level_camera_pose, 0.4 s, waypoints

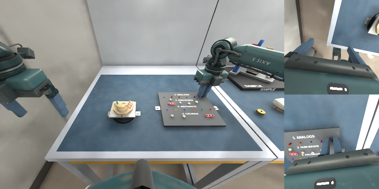R 283 325 390, 0 100 -1, 99 0 14, 13. L -276 228 197, 0 100 0, 100 0 0, 110. Base. Head 0 40. Camera 352, 0 64 77, 100 0 0
R571581347500600499599500514013 L431557299500600500600500500110 B500500500 E500500

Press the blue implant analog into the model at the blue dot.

R571581347500600499599500514000 E501500
